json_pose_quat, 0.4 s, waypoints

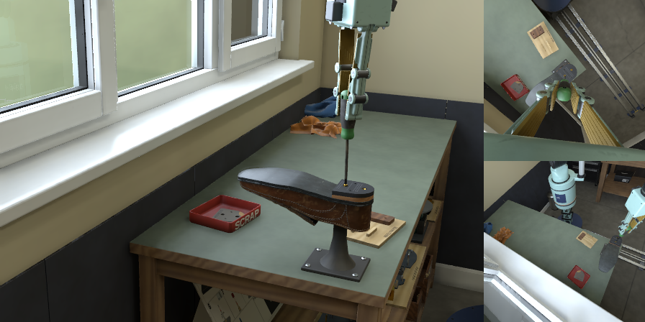R 634 592 1143, 1 1 -100, -44 90 0, 31. Base. Camera 691 1876 1429, 12 -94 -31, -99 -13 2
{"arm": {"position": [0.634, 0.592, 1.143], "rotation": [0.006, -0.225, 0.974, 0.002], "gripper": 0.031}, "base": [0.000, 0.000, 0.000]}

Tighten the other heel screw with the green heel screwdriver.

{"arm": {"position": [0.634, 0.589, 1.141], "rotation": [0.007, 0.104, 0.995, -0.001], "gripper": 0.000}}
